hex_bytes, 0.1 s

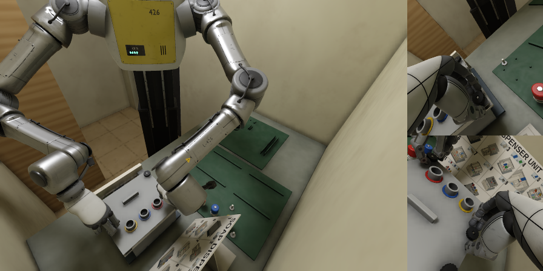R -268 621 251, -2 100 -1, 84 1 -54, 30, tips 15 28 134, 26 74 135, 7 74 135, -11 45 63. L -66 621 334, 2 100 0, 63 -1 -78, 31, tips 15 -28 134, 26 -75 135, 6 -74 135, -11 -45 63. Base. Camera 752, 4 67 74, 100 -6 0

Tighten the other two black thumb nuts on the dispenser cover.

7F87FC8018017FB5ECAE88008008008008008008008008008007FE8148027F98018087FC5E0AB080080080080980D80080080080080080A818800800800
